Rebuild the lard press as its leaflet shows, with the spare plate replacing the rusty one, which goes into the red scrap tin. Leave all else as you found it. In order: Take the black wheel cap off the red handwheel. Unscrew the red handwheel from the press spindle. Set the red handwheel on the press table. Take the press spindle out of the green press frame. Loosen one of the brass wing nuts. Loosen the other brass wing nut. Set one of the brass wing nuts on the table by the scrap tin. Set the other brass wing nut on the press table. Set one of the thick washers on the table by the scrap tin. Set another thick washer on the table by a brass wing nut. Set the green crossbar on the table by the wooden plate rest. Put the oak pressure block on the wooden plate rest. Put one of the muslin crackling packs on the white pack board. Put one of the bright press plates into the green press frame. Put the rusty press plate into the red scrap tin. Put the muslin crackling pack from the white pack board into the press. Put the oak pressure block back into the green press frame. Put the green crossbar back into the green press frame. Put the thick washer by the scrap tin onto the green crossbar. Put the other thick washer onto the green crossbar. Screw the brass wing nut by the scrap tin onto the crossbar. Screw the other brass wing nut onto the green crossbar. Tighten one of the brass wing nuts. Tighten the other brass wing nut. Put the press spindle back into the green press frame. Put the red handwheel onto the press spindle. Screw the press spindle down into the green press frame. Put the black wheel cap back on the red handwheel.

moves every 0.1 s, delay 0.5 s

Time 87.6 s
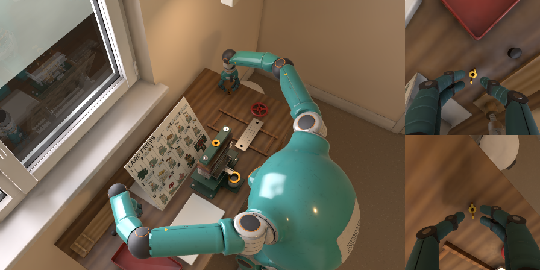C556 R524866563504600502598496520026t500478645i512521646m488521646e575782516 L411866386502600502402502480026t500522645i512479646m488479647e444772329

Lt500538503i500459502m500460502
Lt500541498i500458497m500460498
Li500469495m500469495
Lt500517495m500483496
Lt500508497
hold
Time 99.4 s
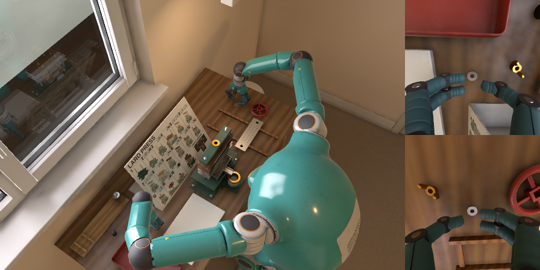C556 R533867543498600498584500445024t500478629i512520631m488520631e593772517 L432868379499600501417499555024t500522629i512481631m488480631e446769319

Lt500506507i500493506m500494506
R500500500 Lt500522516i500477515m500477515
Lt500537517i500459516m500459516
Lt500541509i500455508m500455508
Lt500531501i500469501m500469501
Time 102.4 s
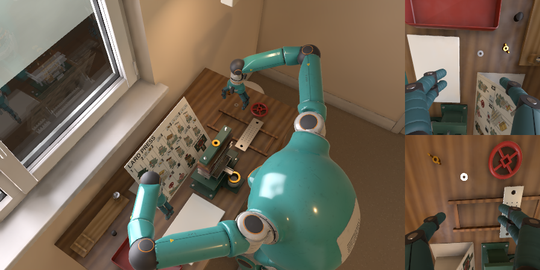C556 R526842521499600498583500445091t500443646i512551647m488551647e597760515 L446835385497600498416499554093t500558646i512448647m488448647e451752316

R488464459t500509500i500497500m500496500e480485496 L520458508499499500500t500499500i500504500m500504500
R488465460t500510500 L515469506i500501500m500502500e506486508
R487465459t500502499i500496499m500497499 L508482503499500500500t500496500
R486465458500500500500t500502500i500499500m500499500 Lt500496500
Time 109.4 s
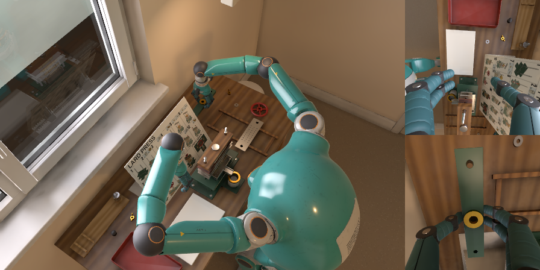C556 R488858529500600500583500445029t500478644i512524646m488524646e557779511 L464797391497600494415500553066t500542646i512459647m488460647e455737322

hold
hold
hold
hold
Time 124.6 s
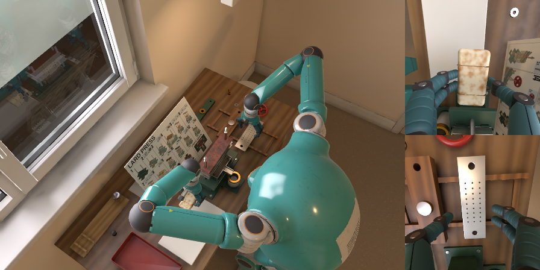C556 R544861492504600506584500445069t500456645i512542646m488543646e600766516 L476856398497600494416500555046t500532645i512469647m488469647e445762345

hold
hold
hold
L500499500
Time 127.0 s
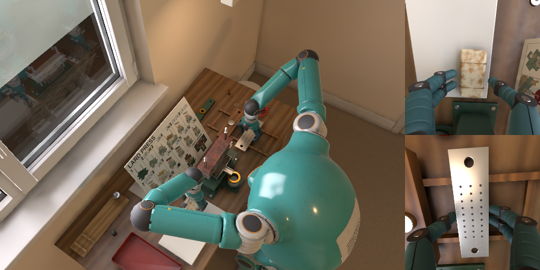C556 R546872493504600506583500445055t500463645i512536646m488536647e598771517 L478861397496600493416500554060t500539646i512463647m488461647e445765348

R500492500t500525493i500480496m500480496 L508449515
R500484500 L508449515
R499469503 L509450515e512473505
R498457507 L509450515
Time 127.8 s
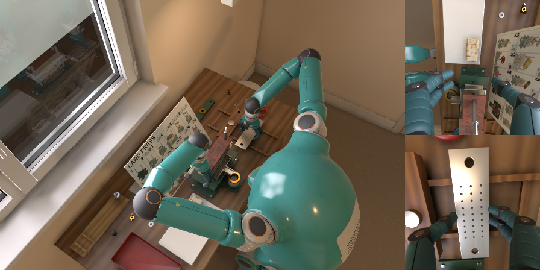C556 R546868493504600506583500445052t500466645i512535646m488535646e599770516 L484819409497600494415500553070t500544646i512458647m488457647e451743349

R495450515 L514496526
R495450515 L519501537
R495450515 L523504544501500500500e519498544
R495450515 L524505545
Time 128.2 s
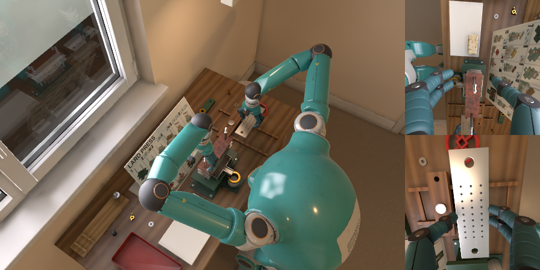C556 R544843499503600506583500445052t500466645i512535646m488535646e609759513 L487799415497600494415501553070t500544646i512458647m488457647e457733353

R495450515501501499500 L521511537
R495451514 L516519528
R495459511 L507528515
R496468509500500500500 L502536505
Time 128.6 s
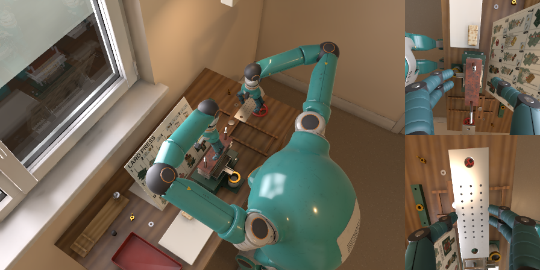C556 R542821505503600505583500445052t500466645i512535646m488535646e613755510 L495798430498600494415501553070t500544646i512458647m488457647e463732368

R498482505 L500537500501499500500
L500531499
L500518500
L500506500
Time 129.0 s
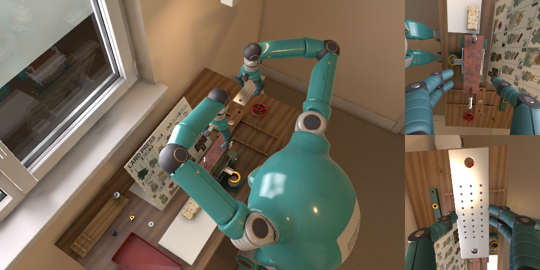C556 R540801511504600506583500444052t500466645i512535646m488535646e611752510 L502806443498600494415501553070t500544646i512458647m488457647e469736382

R500500500
hold
L500501500
L501509500
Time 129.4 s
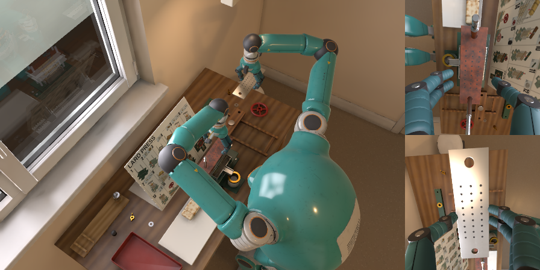C556 R539797512504600506583500444052t500466645i512535646m488535646e610752510 L502819443498600495415501552070t500544646i512458647m488457647e467742384

L502518499
L501523499
L500523500500501501500
L500516500
L501508500500500500500
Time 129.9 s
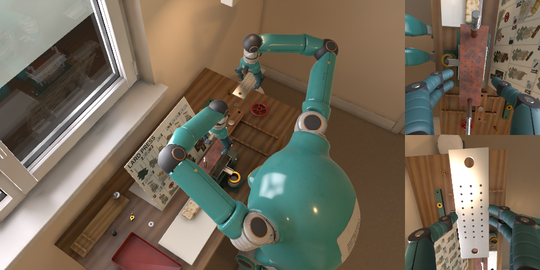C556 R539797512504600506583500444052t500466645i512535646m488535646e610752510 L502820443498600495415501552070t500544646i512458647m488457647e467743384

L500503500
hold
hold
Lt500496500i500504500m500504500
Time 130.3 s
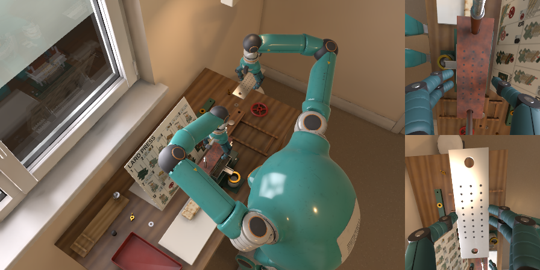C556 R539797512504600506583500444052t500466645i512535646m488535646e610752510 L502829443497600495415500553070t500544646i512458647m488457647e466747387

Lt500495500i500505500m500505500
Lt500495500i500505500m500505500
Lt500495500i500505500m500505500
Lt500495500i500505500m500505500
Lt500495500i500505500m500505500
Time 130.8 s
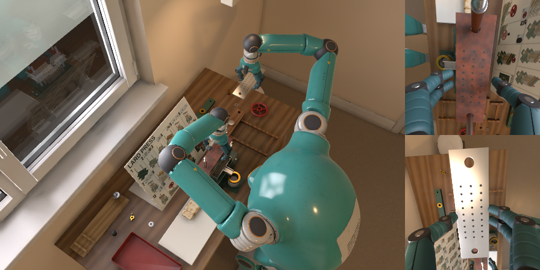C556 R539797512504600506583500444052t500466645i512535646m488535646e610752510 L502830443497600495415500553069t500543646i512458647m488458647e466748387

Lt500499500i500501500m500501500
Lt500491498i500507499m500507499
Lt500481495i500514497m500514497
Lt500475493i500520496m500519496
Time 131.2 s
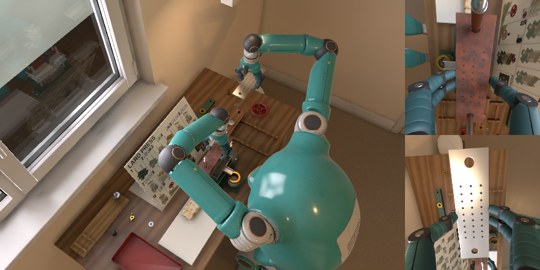C556 R539797512504600506583500444052t500466645i512535646m488535646e610752510 L502830443497600495415500553057t500537646i512464647m488463647e466748387

L500498500i500519496m500519496
L500488500t500475493i500520495m500520495
L500477500
L500470500
L501467500
L501466500
R499499498 L500466500
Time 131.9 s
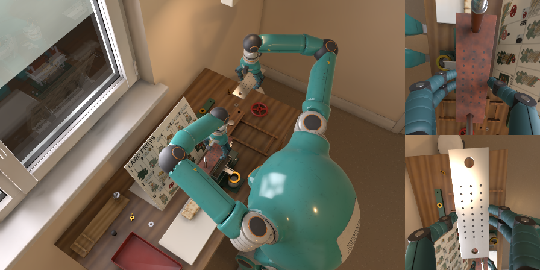C556 R539797512504600506583500444052t500466645i512535646m488535646e610752510 L502828443497600495415500553052t500534645i512465646m488465646e466747386

R492499485 L500467500
R484498470 L499469499
R477498459 L495474493500503500500
R474497454 L490480485500508499500
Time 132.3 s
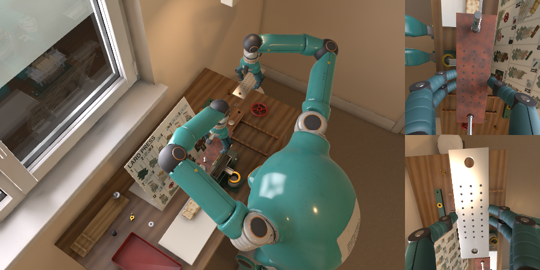C556 R539797512504600506583500444052t500466645i512535646m488535646e610752510 L502814443497600495415500553052t500535645i512466646m488465646e467740383

R474497451 L482488473500512499500
R474497450e456493500 L474496463500515499500e478498460
R474497451e455491497 L471502458500516500500
R473497452e452491493 L470504457500516500500
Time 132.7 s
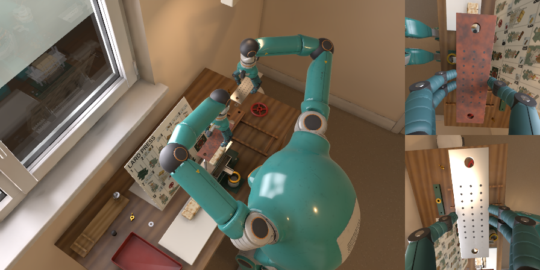C556 R533796501504600506583500444052t500466645i512535646m488535646e602751512 L502801442497600495416500554052t500535645i512466646m488465646e468735380

R473498451 L470505456500516499500
R473497451 L470505456500516499500
R474497452499500501500 L470507457500516500500
R475499452 L470510457500517500500e493512449
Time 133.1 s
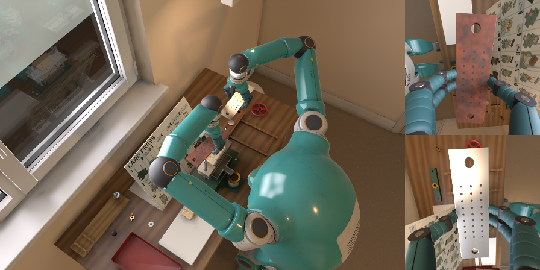C556 R522795480504600506583500444052t500466645i512535646m488535646e583749512 L492799427497600497429500571052t500535645i512466646m488465646e460734364

R476505455 L471515459499517500500e496513450
R479510461 L472520460499517500500e499515451
R487517476 L474524462500516500500
R495519490 L475526463500516500500
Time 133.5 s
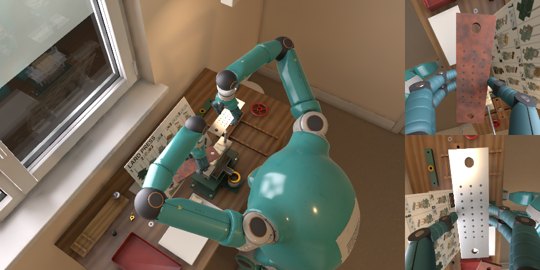C556 R510794459504600505583500444052t500466645i512535646m488535646e561746506 L479802408497600498448500586052t500535645i512466646m488465646e452740341

R499513498 L475528464500516501500
R500504500 L474529464500517501500
L475528463500517500500
L475528463500516500500
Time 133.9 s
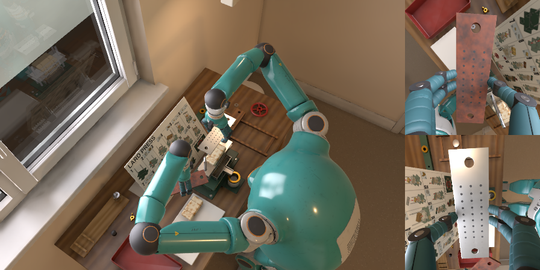C556 R501798442504600505583500444052t500466645i512535646m488535646e545745497 L467810390496600499472499596052t500535645i512466646m488465646e452746319

L475529463500516501500
L475529463500517501500
L475528463500517501500
L475529463500517501500
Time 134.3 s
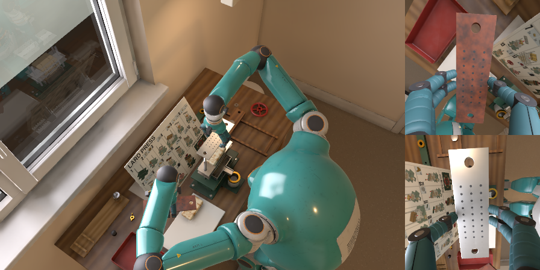C556 R501802442504600505583500444052t500466645i512535646m488535646e544747498 L456823374496600501496499600052t500535645i512466646m488465646e456754301

L475529464500516501500
L475530464500516501500
L477532467500516501500
L480534470500516501500
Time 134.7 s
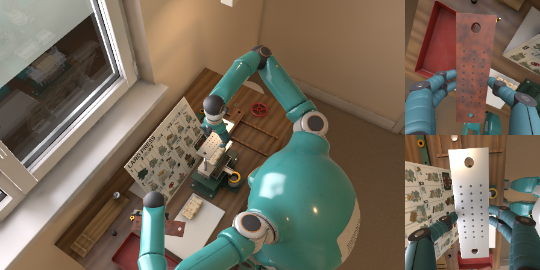C556 R501802442503600505583500444052t500466645i512535646m488535646e544747498 L445835358495600502521499598052t500535645i512466646m488465646e464757288

L487532480500512501500
L494527491500508501500
L499516498
hold
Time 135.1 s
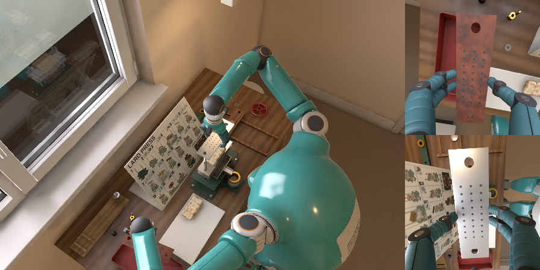C556 R501802442503600505583500444052t500466645i512535646m488535646e544747498 L434849343495600503544500590052t500535645i512466646m488465646e468758282

hold
hold
R500508500500500499500 L503506500501498501500e499498502
R500516500501499498500 L506514499501496501500
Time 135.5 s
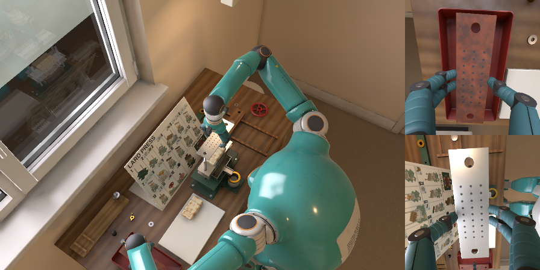C556 R501802442504600505583500444052t500466645i512535646m488535646e544747498 L431860337494600504555500583052t500535645i512466646m488465646e467761283

R500519500 L505522499
R500517500 L502527499
R500516499 L500523500
R500516500 L501517499t500481495i500515497m500515497
R500515500 L500508499t500494499i500505499m500505499
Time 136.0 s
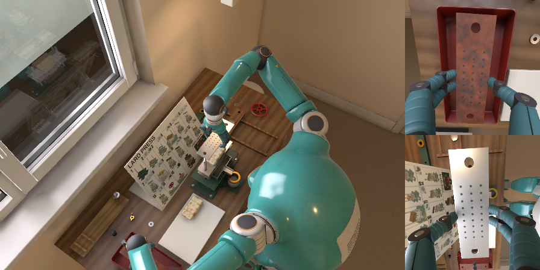C556 R501804442505600505583499444052t500466645i512535646m488535646e543749497 L432862337493600505554500584052t500535645i512466646m488465646e466761284

R500514500 Lt500501500i500499500m500499501
R500509499 L500503499t500502500i500498500m500497501
L500501499t500502500i500496500m500496501
L501493499t500502500i500496500m500495501
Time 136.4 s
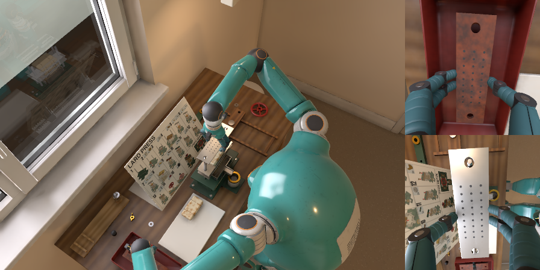C556 R501812442505600506583499445052t500466645i512535646m488535646e542752498 L432872337494600505552499585052t500535645i512466646m488466646e463765287

L500484499m500494501
L500475500t500502500m500497500
L501472502501499500500m500499500
L505474506500493500500
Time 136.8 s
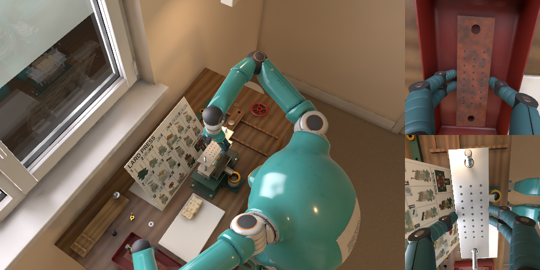C556 R501817442505600506583499445052t500466645i512535646m488535646e541755498 L432873337493600504552500585056t500538645i512464646m488466645e463765287

L509478512500487499500
L514484519500483499500
L518489524500482499500t500502500i500498500m500499500
L519493526500482499500
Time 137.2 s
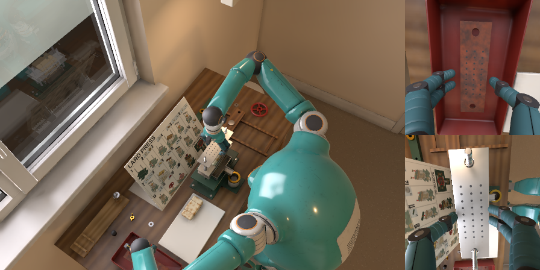C556 R501817441505600506583499445052t500466645i512535646m488535646e541755498 L432865337493600505552500585062t500540645i512461646m488460646e466761283

L519496526500482499500
L520497526500481499500e486501518
L520497526500481499500e485503520
L520497526500482499500e485505520
